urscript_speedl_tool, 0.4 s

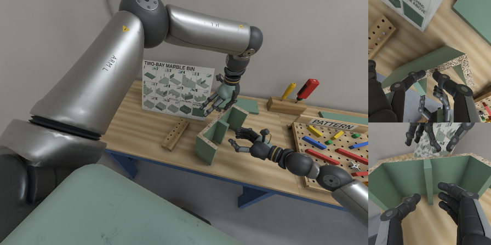R 234 518 339, -64 35 68, 72 -1 69, 36, tips 0 -28 145, 23 26 147, 0 26 147, -23 26 147. L 184 450 460, 1 100 0, 96 -1 29, 13, tips 0 15 143, 23 -102 129, 0 -16 147, -23 -102 129. Base. Camera 636, 0 77 64, 100 0 0

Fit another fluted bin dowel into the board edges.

speedl(in_tool([0.000, 0.000, 0.000, 0.00, 0.00, 0.00]), a=5) # right
rq_move(182) # right
set_thumb([0.000, 0.000, 0.000]) # right
set_index([0.000, 0.000, 0.000]) # right
set_middle([0.000, 0.000, 0.000]) # right
set_ring([0.000, 0.000, 0.000]) # right
speedl(in_tool([0.001, 0.000, -0.021, 0.00, 0.00, 0.00]), a=5) # left
rq_move(213) # left
set_thumb([0.000, 0.008, 0.003]) # left
set_index([0.000, 0.000, 0.000]) # left
set_middle([0.000, 0.000, 0.000]) # left
set_ring([0.000, 0.000, 0.000]) # left
set_base([0.000, 0.000, 0.000])
